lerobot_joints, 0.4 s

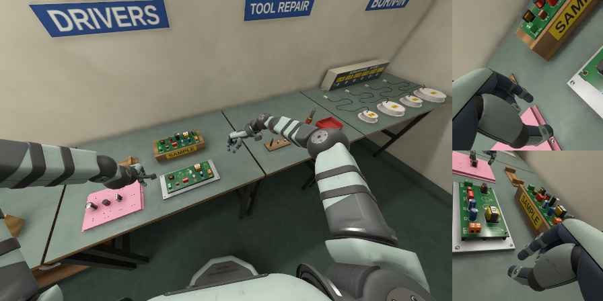R joints 98 22 39 51 -14 -58 -54, 599 -107 107, -32 30 -90, 48 87 12, 4, tips 13 27 104, 13 51 106, 6 37 62, -9 34 55. L joints 135 26 10 119 24 23 -4, 505 283 91, 1 0 -100, -97 -25 -1, 24, tips 13 -14 105, 13 -65 106, 6 -37 62, -8 -34 55. Torso joints 721. Base. Camera 133 -12 651, 65 -10 -76, -15 -99 0
{"right_j1.pos": 97.7, "right_j2.pos": 21.9, "right_j3.pos": 38.8, "right_j4.pos": 51.0, "right_j5.pos": -14.4, "right_j6.pos": -57.7, "right_j7.pos": -54.2, "right_grip.pos": 5, "right_thumb_x.pos": 13.2, "right_thumb_y.pos": 27.4, "right_thumb_z.pos": 104.4, "right_index_x.pos": 13.3, "right_index_y.pos": 51.5, "right_index_z.pos": 105.6, "right_middle_x.pos": 5.6, "right_middle_y.pos": 36.9, "right_middle_z.pos": 61.9, "right_ring_x.pos": -8.7, "right_ring_y.pos": 33.7, "right_ring_z.pos": 54.9, "left_j1.pos": 135.1, "left_j2.pos": 26.0, "left_j3.pos": 10.4, "left_j4.pos": 118.7, "left_j5.pos": 23.9, "left_j6.pos": 22.8, "left_j7.pos": -4.1, "left_grip.pos": 29, "left_thumb_x.pos": 13.0, "left_thumb_y.pos": -14.4, "left_thumb_z.pos": 104.7, "left_index_x.pos": 13.0, "left_index_y.pos": -64.5, "left_index_z.pos": 105.7, "left_middle_x.pos": 5.6, "left_middle_y.pos": -36.7, "left_middle_z.pos": 62.1, "left_ring_x.pos": -8.4, "left_ring_y.pos": -33.8, "left_ring_z.pos": 55.2, "t1.pos": 720.6, "forward.pos": 0.0, "left.pos": 0.0, "turn_left.pos": 0.0}

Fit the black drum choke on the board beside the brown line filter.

{"right_j1.pos": 97.6, "right_j2.pos": 21.9, "right_j3.pos": 38.8, "right_j4.pos": 50.9, "right_j5.pos": -14.4, "right_j6.pos": -57.7, "right_j7.pos": -54.2, "right_grip.pos": 5, "right_thumb_x.pos": 13.3, "right_thumb_y.pos": 27.2, "right_thumb_z.pos": 104.5, "right_index_x.pos": 13.2, "right_index_y.pos": 51.6, "right_index_z.pos": 105.6, "right_middle_x.pos": 5.6, "right_middle_y.pos": 36.3, "right_middle_z.pos": 61.6, "right_ring_x.pos": -8.7, "right_ring_y.pos": 33.7, "right_ring_z.pos": 55.0, "left_j1.pos": 145.9, "left_j2.pos": 42.4, "left_j3.pos": -8.5, "left_j4.pos": 117.3, "left_j5.pos": 11.7, "left_j6.pos": 18.8, "left_j7.pos": -28.3, "left_grip.pos": 30, "left_thumb_x.pos": 12.9, "left_thumb_y.pos": -14.2, "left_thumb_z.pos": 104.7, "left_index_x.pos": 13.0, "left_index_y.pos": -64.8, "left_index_z.pos": 105.7, "left_middle_x.pos": 5.6, "left_middle_y.pos": -36.7, "left_middle_z.pos": 62.3, "left_ring_x.pos": -8.4, "left_ring_y.pos": -33.8, "left_ring_z.pos": 55.3, "t1.pos": 720.6, "forward.pos": 0.1, "left.pos": 0.0, "turn_left.pos": 0.0}
